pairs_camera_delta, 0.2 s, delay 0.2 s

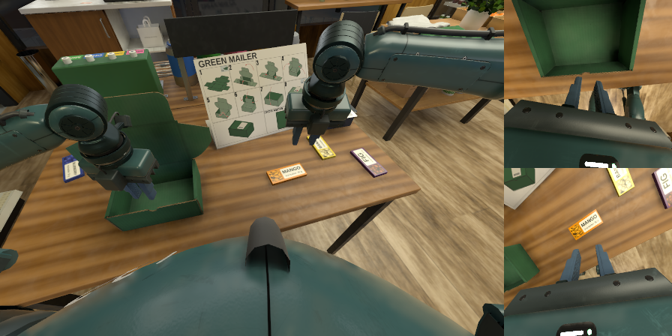R 123 -68 458, 1 44 90, 100 1 -1, 29. L -242 56 430, 0 64 77, 100 6 -4, 24. Base. Head 3 50. Camera 516, 0 -64 -77

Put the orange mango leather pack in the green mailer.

R: position x=+94 y=-4 z=+51 rotation rx=-4.3 ry=-3.6 rz=-5.4 grip=+19 | L: position x=+90 y=-22 z=+36 rotation rx=-0.2 ry=+10.4 rz=+12.6 grip=+19 | base forward=+0 left=+0 turn_left=+0.0 | head pan=-0.1 tilt=-0.1
